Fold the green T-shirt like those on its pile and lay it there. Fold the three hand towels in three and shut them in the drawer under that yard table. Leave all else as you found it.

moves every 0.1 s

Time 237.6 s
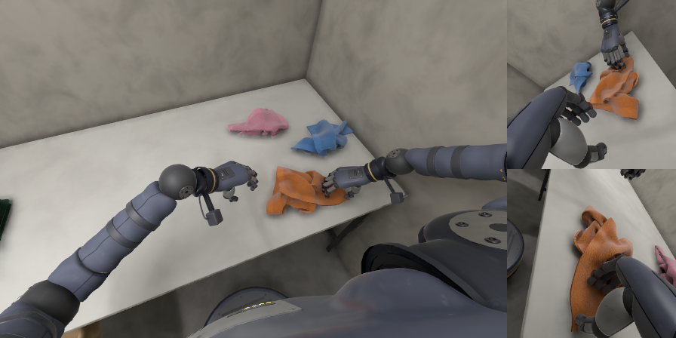C555 R573666341497600501401496512049t515515624i521579625m504579625r488578622l472581610e625561296 L494637327517598512421521443041t515482624i521425625m504425625r487424622l473422609e410614256 E480555

R501504500
R500504499m500499500
R500503499t499500501
hold
Ri500499500
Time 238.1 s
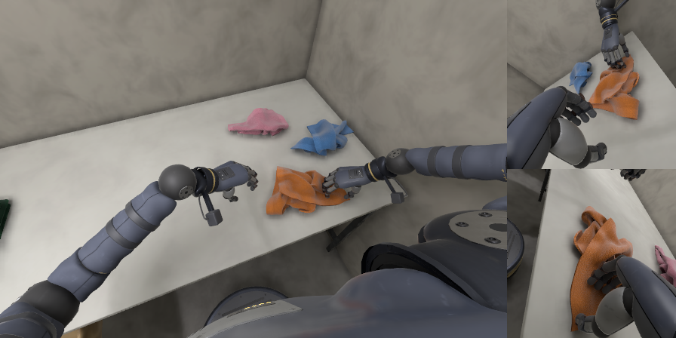C555 R572666340496600501401496512047t515516625i521578625m504578625r488578622l472581610e625561295 L493637327517598512421521443041t515482624i521425625m504425625r487424622l473422609e410614255 E480555

hold
R500503500t499499500i501500500
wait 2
Rt500505500i500495500m500495500r500495500l500496500
hold
Rm500495500r500495500
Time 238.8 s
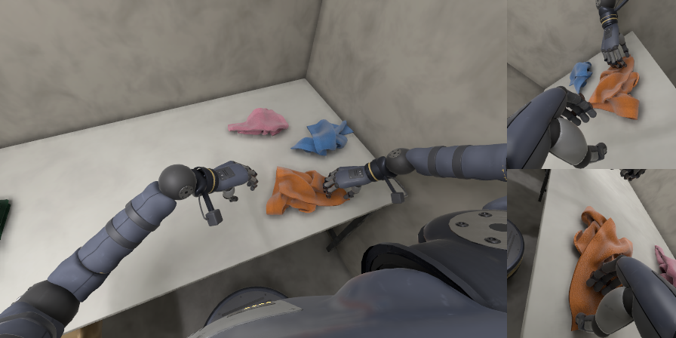C555 R572666340496600501401496512042t515517625i521574625m504574625r488574622l472577610e625561295 L493637327517598512421521443041t515482624i521425625m504425625r487424622l473422609e410614255 E480555

Rt500505500i500495500m500495500r500494500l500496500
Rm500495500r500494500l500496500
Rt500505500i500496500m500495500r500494500l500496500
Rt500506500i500495500m500495500r500494500l500495500
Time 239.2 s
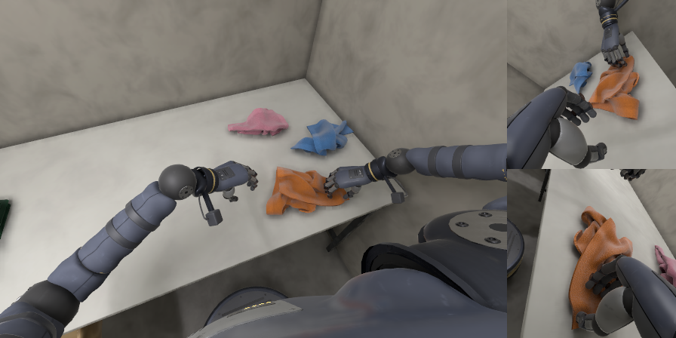C555 R572666340496600501401496512035t515519625i521569625m504568625r488567622l472573610e625561295 L493637327517598512421521443041t515482624i521425625m504425625r487424622l473422609e410614255 E480555

Rt500506500m500495500r500494500l500495500
R499502499t500506500i500495500m500495500r500494500l500495500
Rt500507499i500495500m500495500r500494500l500495500
R499503500t500507499i500495500m500495500r500494500l500494500
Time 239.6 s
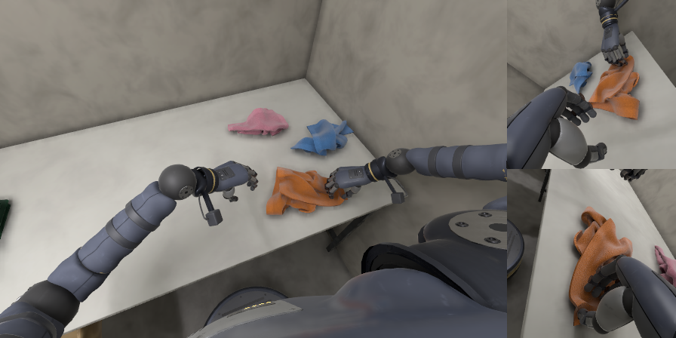C555 R572666340496600501401496512024t515524624i521563625m504563625r488560622l472566610e625561295 L493637327517598512421521443041t515482624i521425625m504425625r487424622l473422609e410614255 E480555

Rt500507500i500495500m500495500r500494500l501494500
Ri500495500m500495500r500494500l501494500
Rt500505500i500495500m500495500r500494500l500494500
Rt500506500i500494500m500495500r500494499l500494500
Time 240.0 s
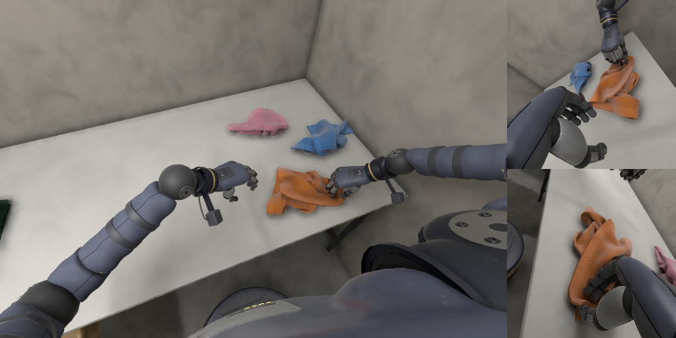C555 R572666340496600501401496512014t515529625i521558626m504557626r488552622l472558610e625561295 L493637327517598512421521443041t515482624i521425625m504425625r487424622l473422609e410614255 E480555

Rt500507500i500494500m500494500r500494499l500494500
R500503500t500507500i500493500m500494500l500494500
Rt501508500i499492499m500494500l500494500
Rt501508499i499492498m500494499l500495499
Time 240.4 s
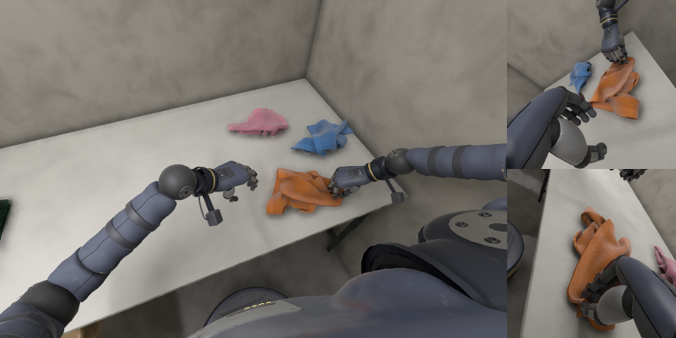C555 R572666340496600501401496512003t514534626i521553626m504551626r488548621l472551610e625561295 L493637327517598512421521443041t515482624i521425625m504425625r487424622l473422609e410614255 E480555

Rt501509498i499493498m500497499
Rt503522493i499486495m501494497
Rt504533486i498481492m501491495
R500503499t505536483i497479490m501490494
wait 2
R499503499
hold
R498503499
